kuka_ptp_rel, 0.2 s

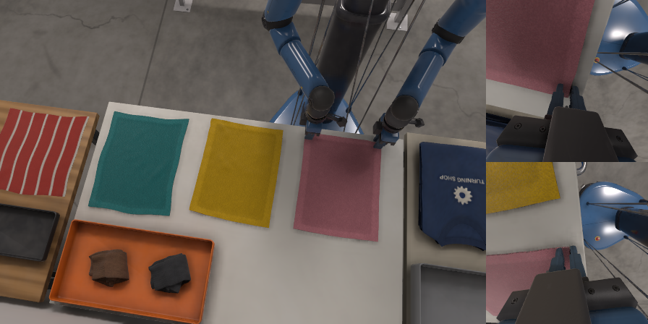R joints -31 -25 121 -3 -91 121, 273 -110 854, 10 0 -100, -100 0 -10, 15. L joints -25 -27 122 -2 -90 -65, 273 135 854, 10 0 -99, -99 0 -10, 17. Torso joints 762. Base. Camera 800 -258 2039, -31 -6 -95, -14 99 -1

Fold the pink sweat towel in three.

R: PTP_REL {A1 0.46, A2 0.37, A3 -0.21, A4 -0.05, A5 0.09, A6 -0.45}
R: GRIP(9.8)
L: PTP_REL {A1 0.76, A2 0.85, A3 -0.47, A4 0.24, A5 -0.69, A6 -0.77}
L: GRIP(10.5)
